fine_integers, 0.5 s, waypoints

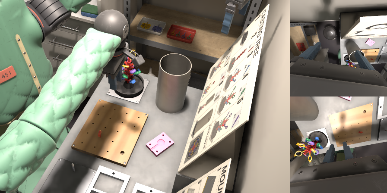R 510 108 169, 2 3 -100, 27 -96 -2, 28. L 722 414 322, 0 0 -100, 0 -100 0, 110. Camera 950 -413 899, -35 55 -76, 81 58 5
51006,10833,16861,-30898,-4250,-366,2754,72162,41398,32178,31396,3,-30,11000

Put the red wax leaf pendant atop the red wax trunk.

51850,-479,7862,-30509,-4253,-3956,2754,72110,41494,32185,31399,5,-18,11000
